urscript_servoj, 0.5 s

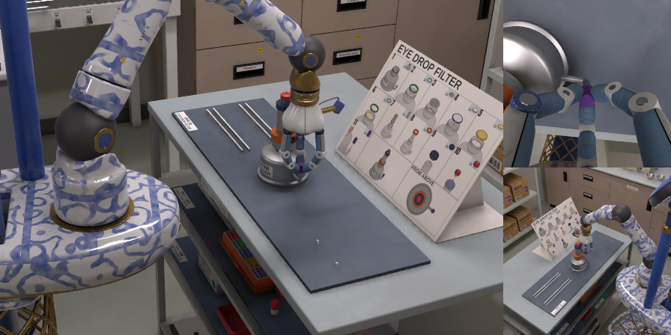R joints -38 31 -30 105 20 49 97, 499 116 81, 0 0 -100, -15 -99 0, 9, tips 0 -13 145, 11 7 146, -10 6 146. Torso joints 487. Base. Camera 103 -1398 949, 16 86 -49, 98 -17 2
servoj([-0.6703, 0.5482, -0.5299, 1.8300, 0.3550, 0.8552, 1.6864])
rq_move(239)
set_thumb([0.000, -0.013, 0.145])
set_index([0.011, 0.007, 0.146])
set_middle([-0.010, 0.006, 0.146])
set_torso([0.487])
set_base([0.000, 0.000, 0.0000])

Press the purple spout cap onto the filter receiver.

servoj([-0.6740, 0.5426, -0.5318, 1.8306, 0.3526, 0.8586, 1.6899])
rq_move(217)
set_thumb([0.000, -0.021, 0.146])
set_index([0.018, 0.011, 0.146])
set_middle([-0.017, 0.010, 0.146])
set_base([0.000, 0.000, -0.0003])
